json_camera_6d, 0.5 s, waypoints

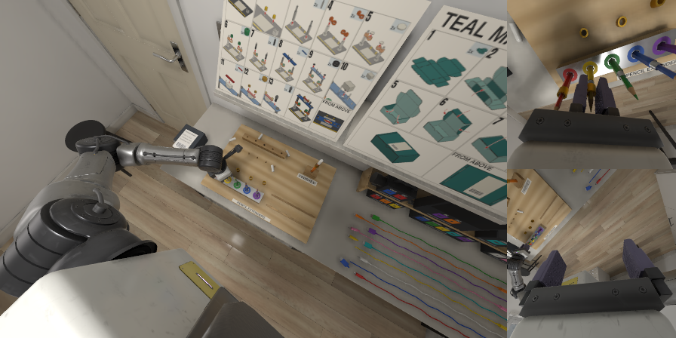R 348 212 152, 0 36 93, 50 81 -32, 94. L -118 17 718, 12 28 95, 53 79 -30, 16. Base. Head 37 69. Camera 814, 0 -36 -93
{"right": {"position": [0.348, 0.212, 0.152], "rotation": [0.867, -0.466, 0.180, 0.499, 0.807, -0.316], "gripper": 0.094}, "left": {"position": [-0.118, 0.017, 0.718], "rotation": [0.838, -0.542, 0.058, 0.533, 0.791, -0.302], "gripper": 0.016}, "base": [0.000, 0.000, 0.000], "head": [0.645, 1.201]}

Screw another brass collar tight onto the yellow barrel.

{"right": {"position": [0.348, 0.212, 0.151], "rotation": [0.867, -0.466, 0.180, 0.499, 0.807, -0.316], "gripper": 0.094}, "left": {"position": [-0.115, 0.019, 0.728], "rotation": [0.845, -0.497, 0.195, 0.534, 0.787, -0.307], "gripper": 0.000}, "base": [0.000, 0.000, 0.000], "head": [0.644, 1.200]}
